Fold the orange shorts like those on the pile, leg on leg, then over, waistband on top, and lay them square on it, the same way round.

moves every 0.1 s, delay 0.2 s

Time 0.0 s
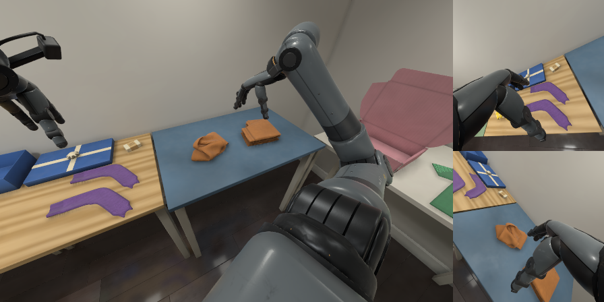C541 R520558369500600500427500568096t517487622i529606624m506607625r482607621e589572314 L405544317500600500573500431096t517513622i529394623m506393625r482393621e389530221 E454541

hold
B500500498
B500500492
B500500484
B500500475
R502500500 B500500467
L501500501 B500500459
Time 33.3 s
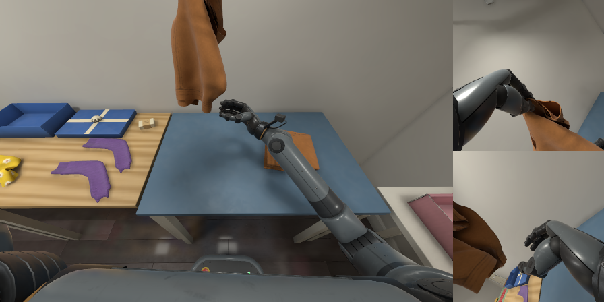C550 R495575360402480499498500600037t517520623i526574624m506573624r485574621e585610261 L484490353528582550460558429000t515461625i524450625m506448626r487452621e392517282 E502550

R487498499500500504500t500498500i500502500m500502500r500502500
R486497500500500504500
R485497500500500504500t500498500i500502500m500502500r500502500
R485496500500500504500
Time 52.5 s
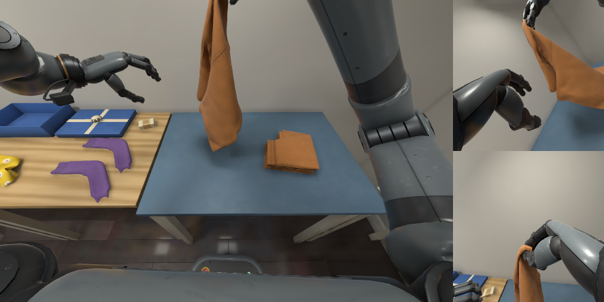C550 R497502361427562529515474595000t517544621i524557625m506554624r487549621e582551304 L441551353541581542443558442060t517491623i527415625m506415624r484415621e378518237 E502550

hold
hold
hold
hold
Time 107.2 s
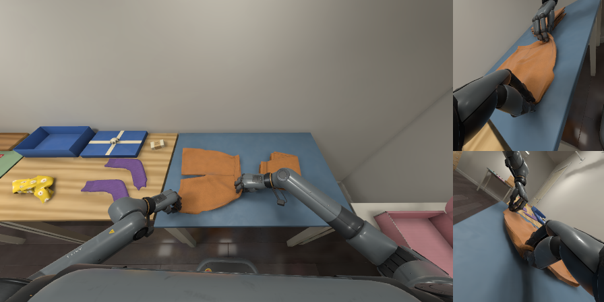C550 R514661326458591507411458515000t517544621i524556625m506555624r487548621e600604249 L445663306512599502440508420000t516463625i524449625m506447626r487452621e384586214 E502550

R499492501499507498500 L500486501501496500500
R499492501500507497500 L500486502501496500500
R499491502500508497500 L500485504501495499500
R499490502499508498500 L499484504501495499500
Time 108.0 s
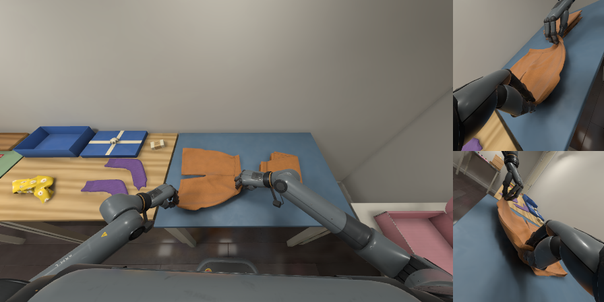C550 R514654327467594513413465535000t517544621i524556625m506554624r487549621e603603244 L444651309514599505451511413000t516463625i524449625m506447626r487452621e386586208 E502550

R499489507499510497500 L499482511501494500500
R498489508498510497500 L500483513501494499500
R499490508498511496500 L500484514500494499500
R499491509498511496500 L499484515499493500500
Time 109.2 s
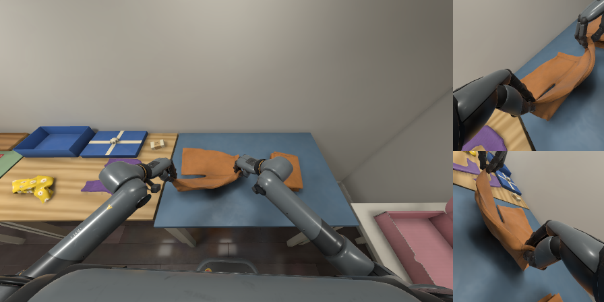C550 R513642339487598514436481574000t517544621i524556625m506554624r487549621e585615244 L443631329512599505478507403000t515461624i524448625m506448626r487452621e390598225 E502550

R499495513497510498500 L499493521498494500500t507463481
R499496513497509498500 L500495521498495500500
R499497512498509498500 L500497520498495500500
R499499511498508498500 L499498519498495500500
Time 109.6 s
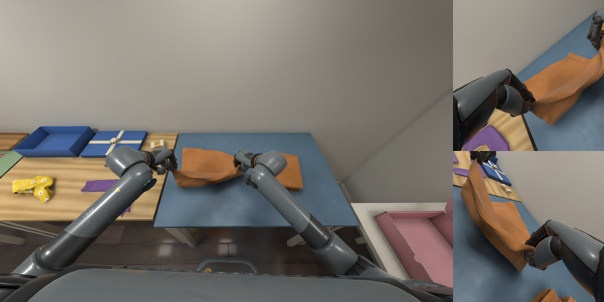C550 R513640346492599511449486585000t517544621i524556625m506554624r487549621e578617249 L443627339512599502488504401000t515460624i524449625m506448626r487452621e392601237 E502550

R499499511498507498500 L499499518498496500500
R499499511498506498500 L500499518498496500500
R499499511498506499500 L500499517498496500500
R500499510498506499500 L500499516498496500500
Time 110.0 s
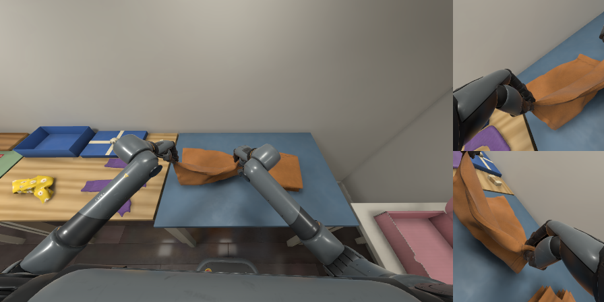C550 R513640350495600509457490590000t517544621i524556625m506554624r487549621e573617253 L443627346512599500494501400000t514460624i524449625m506448626r487452621e394602246 E502550

R500499509499506499500 L499499515499497500500
R500500508499505499500 L500500513499497500500
R500499507499504499500 L500500511499497500500
R500499505 L500499507
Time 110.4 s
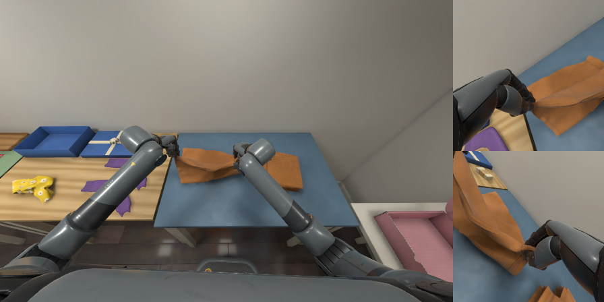C550 R513640354498600506465493593000t517544621i524556625m506554624r487549621e570617257 L442627353512599498499498400000t514459624i524449625m506448626r487452621e396602253 E502550

R500500502500501500500 L500499503
hold
hold
hold
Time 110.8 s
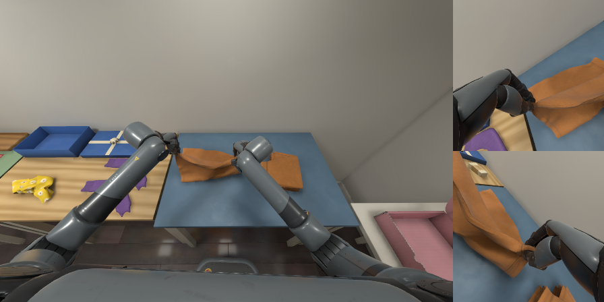C550 R513640356498600505468494595000t517544621i524556625m506554624r487549621e569617258 L443627356512599497501497400000t514459624i524449625m506448626r487452621e397602255 E502550

hold
hold
hold
hold
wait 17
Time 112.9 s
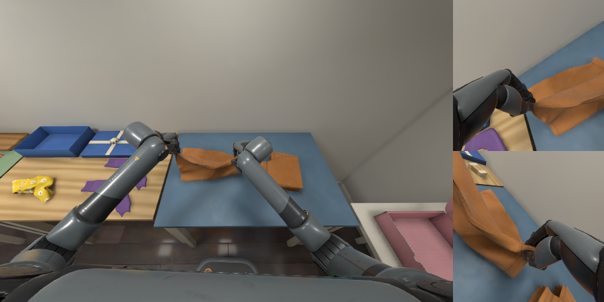C550 R513640356498600505468494594000t517544621i524556625m506554624r487549621e569617258 L443627356512599497501497400000t513459624i524450625m506448626r487452621e397602255 E502550

R500500505498503500500 L499501509499498500500
R500501511497506499500 L499503518498496500500
R500503516497507499500 L500506524497495500500
R500504517497508499500e495493518 L500508526496495500500
R500505517496509499500e499490521 L499509528496494500500
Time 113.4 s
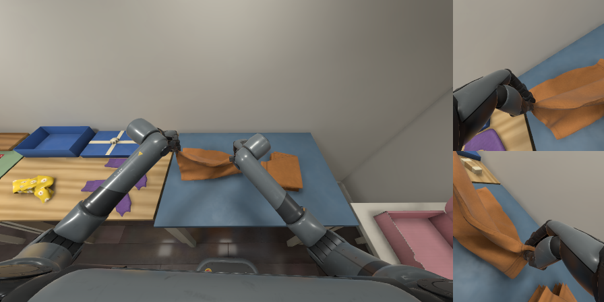C550 R513641360499600502474498597000t517544621i524556625m506554624r487549621e566616262 L442628362512599495506494400000t513459624i524450625m506448626r487452621e399602261 E502550

R501506517496510499500e496490521 L499511529497493500500
R500508518496510499500e494490521 L500515529497493499500
R499510518496511499500e495488521 L499519528497493499500
R500511516496511500500e493489519 L498521525496493499500
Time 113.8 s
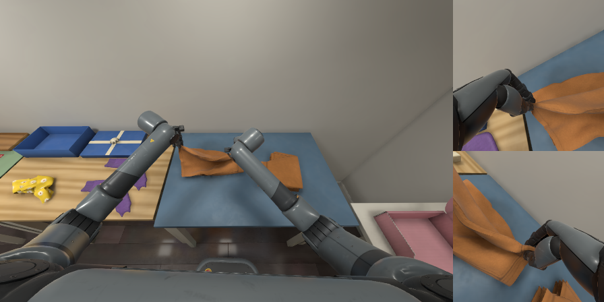C550 R512644367501600495488505599000t517545621i524556625m506554624r487549621e564611272 L442633374514599490515488402000t513459624i524450625m506448626r487452621e406601272 E502550

R501512514496510500500e493489517 L498522522497493499500
R500513512496510500500e496489517 L499523519497493499500
R501512510496510500500e498488516 L499523516497493499500
R501512508497508500500e497490513 L499521512498494499500
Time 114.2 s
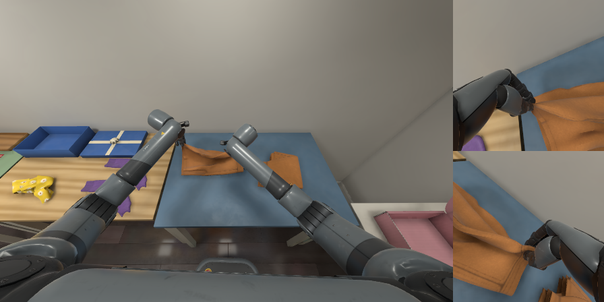C550 R512649373499599488504512599000t517545621i524556625m506554624r487549621e562606279 L441643384517597486525482405000t513459624i524450625m506448626r487452621e413600281 E502550

R501510506497507500500e496492509 L499518509498495500500
R500506503e497496505 L500511505499497500500
hold
L500500499
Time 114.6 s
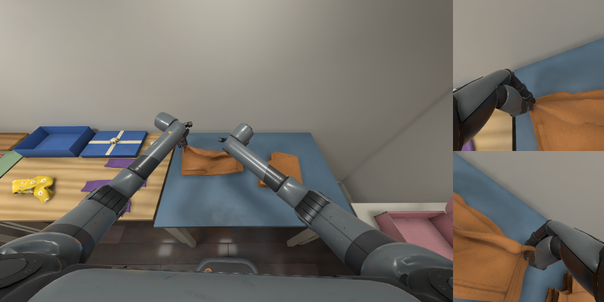C550 R512654376498599484514516598000t517545621i524556625m506554624r487549621e560603284 L441650388519597483531478408000t513459624i524450625m506448626r487452621e418599285 E502550

hold
hold
hold
hold
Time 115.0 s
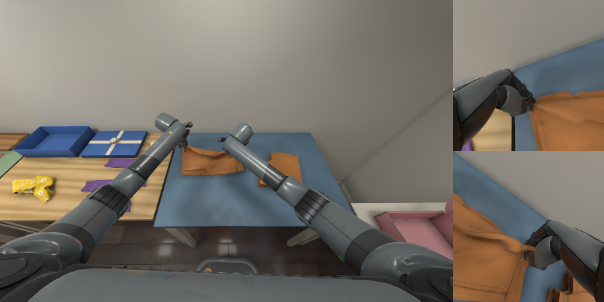C550 R512653376498599484514516598000t517545621i524556625m506554624r487549621e560603284 L441650388519597484531478408000t513459624i524450625m506448626r487452621e418599285 E502550

hold
hold
hold
R500498498499500501500 L499496496499500499500
R500496495498500501500 L499492493498501499500
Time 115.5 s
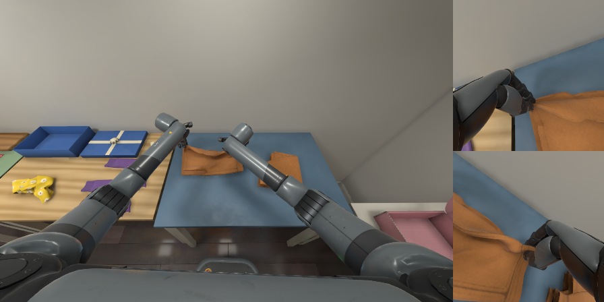C550 R512653376498599484513516598000t517545621i524556625m506554624r487549621e560603284 L441650388519597484531478408000t513459624i524450625m506448626r487452621e418599285 E502550

R500494493497499500500 L499490490498501499500
R500493492496498500500 L498490488497501499500
R500493492496498501500 L498489487496501499500
R500493492496498501500 L499488487496501499500
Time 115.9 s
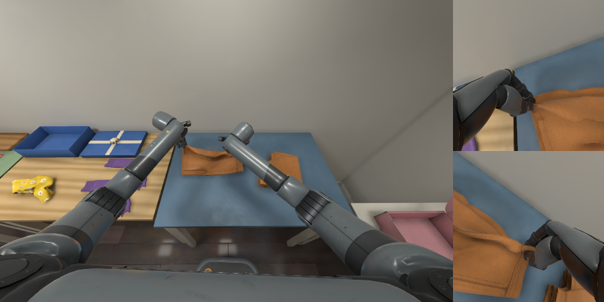C550 R512651373498598479511521597000t517545621i524556625m506554624r487549621e561603284 L440646383521596480530474408000t513459624i524450625m506448626r487452621e415599283 E502550

R500493491495498500500 L498488485496501499500
R500492490495498500500 L498488484496502498500
R500493490495498501500 L498487484496502498500
R500494490495498501500 L498488483495502498500
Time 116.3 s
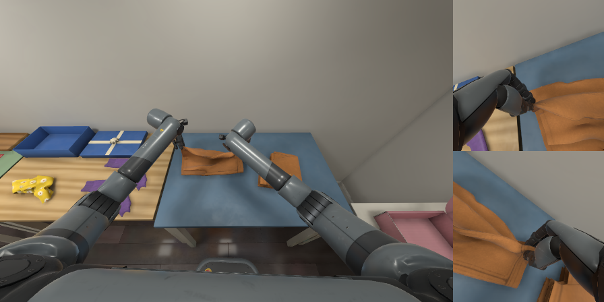C550 R512648369498596474509527596000t517545621i524556625m506554624r487549621e562603283 L440641378522594475527470409000t513459624i524450625m506448626r487452621e412600280 E502550

R500494490494498500500 L497489483495502499500
R500495490494497500500 L498489484495502499500
R499495490494497500500 L498489484494502499500
R500496490495497500500 L498490484494502498500
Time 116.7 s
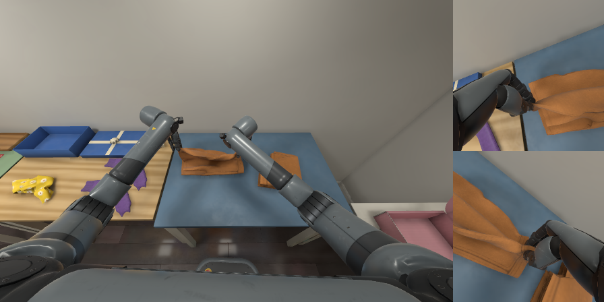C550 R512646364498594466505534594000t517545621i524556625m506554624r487549621e562603283 L439636370523592468524463410000t513459624i524450625m506448626r487452621e409600277 E502550

R500496491495497500500 L498491485495501498500
R501497491495497500500 L498492486495501499500
R500497492496498500500 L499493488496502499500
R500498494497498500500 L499495490497502499500
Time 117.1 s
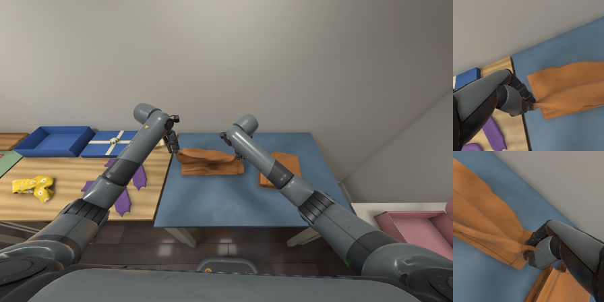C550 R512644360500591459501541591000t517545621i524557625m506555624r487549621e563603283 L438632363524589461521456413000t513459623i524450625m506447626r487452621e407600276 E502550

L499497494498501500500
R500499499499500500500
R500500499 L500499500499500500500
hold
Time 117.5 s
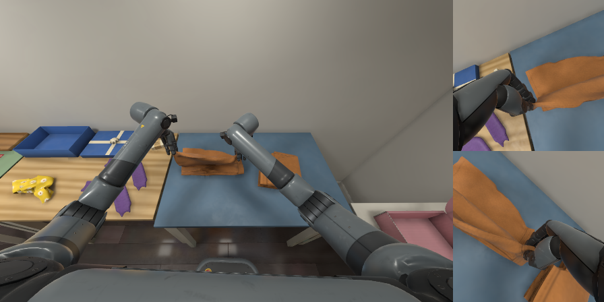C550 R513643358500590456499544590000t517545621i524557625m506555624r487549621e563603283 L438631360524588458519454414000t513458623i524450625m506447626r487452621e406600275 E502550

hold
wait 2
L500499499
R501498499 L499497499
L498496498
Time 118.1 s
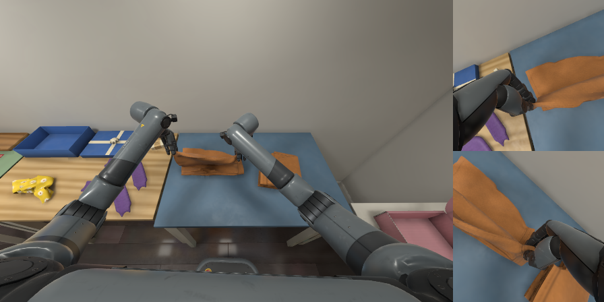C550 R512644358500590456499544590000t517545621i524557625m506555624r487549621e563603283 L438631360524587458519453414000t513458623i524450625m506447626r487452621e406600275 E502550

R501498499 L498496497
R501498498500499500500 L498496497
R500497498 L498495497
R500498499 L499495497
